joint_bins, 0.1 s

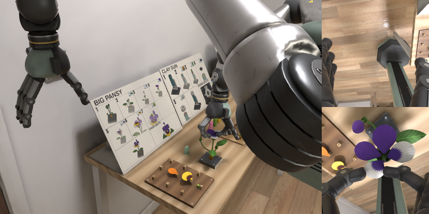R joints 105 38 -127 114 -55 5 -85, 450 -173 134, -6 11 -99, -39 -92 -8, 24, tips 0 -23 129, 23 87 141, 0 19 130, -23 89 140. L joints 121 -23 110 89 84 29 -63, 562 341 379, 0 0 -100, 0 -100 0, 126, tips 0 76 145, 23 -74 147, 0 -74 147, -23 -74 147. Torso joints 814. Base. Camera -13 533 667, 65 -61 -45, -67 -74 3

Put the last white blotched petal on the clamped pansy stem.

128 128 128 128 128 128 127 49 128 126 128 128 128 128 128 130 128 128 128 129 128 128 128 128 128 128 128 255 128 128 128 128 128 128 128 128 128 128 128 128 128 128 128 128
